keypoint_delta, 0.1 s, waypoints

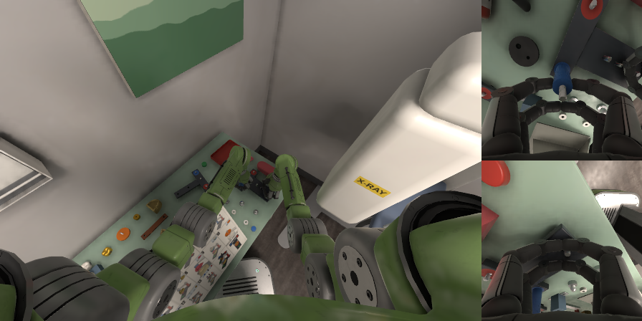R 142 866 383, -21 97 -10, 18 -6 -98, 0, tips 18 -4 127, 18 6 128, -18 6 129, -18 -5 130. L -3 817 404, 0 100 0, 95 0 -30, 19, tips 18 18 130, 18 -17 131, -18 -7 126, -18 6 126. Base. Head -7 56. Camera 1683, 0 83 56, 100 0 0

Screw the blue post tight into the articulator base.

R502510497498500497497499497t500506498i500488495m500489493r500512493 L491502508474500491522500509t500495498i500508497m500497502r500503502 B500500500 E502500
